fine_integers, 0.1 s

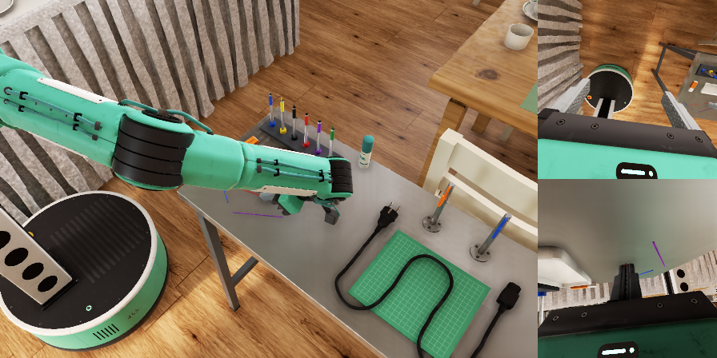R 376 -637 15, -21 71 -67, -96 -28 0, 1. L 582 -115 391, 0 0 -100, 0 -100 0, 110. Camera -11 -1045 821, 42 43 -80, 66 -75 -5
37635,-63699,1545,-19996,14954,8923,72,58239,-11480,39109,-31397,-32,31,11000

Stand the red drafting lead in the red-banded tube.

37465,-63656,1619,-20042,14984,8861,0,58243,-11534,39124,-31404,-28,15,11000
